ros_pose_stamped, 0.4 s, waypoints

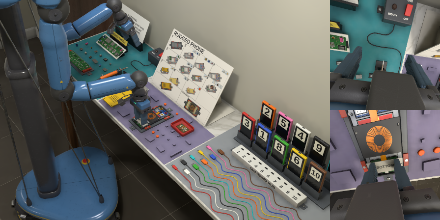R 375 -184 831, 0 0 -100, 45 -89 0, 38. L 399 270 969, 34 6 -94, 45 -89 11, 94. Base. Camera 190 -1775 2235, 14 75 -65, 98 -18 0
right_pose: {position: {x: 0.3752, y: -0.1837, z: 0.8311}, orientation: {x: 0.973, y: 0.229, z: 0.002, w: 0.002}}
right_gripper: {position: 0.0377}
left_pose: {position: {x: 0.3993, y: 0.2697, z: 0.9685}, orientation: {x: 0.956, y: 0.237, z: 0.174, w: 0.014}}
left_gripper: {position: 0.0940}
base: {forward: 0.0000, left: 0.0000, turn_left: 0.000}

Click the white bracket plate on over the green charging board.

right_pose: {position: {x: 0.3745, y: -0.1842, z: 0.8288}, orientation: {x: 0.973, y: 0.229, z: -0.002, w: 0.000}}
left_pose: {position: {x: 0.4015, y: 0.2691, z: 0.9674}, orientation: {x: 0.956, y: 0.237, z: 0.172, w: 0.013}}
base: {forward: -0.0001, left: 0.0000, turn_left: 0.000}
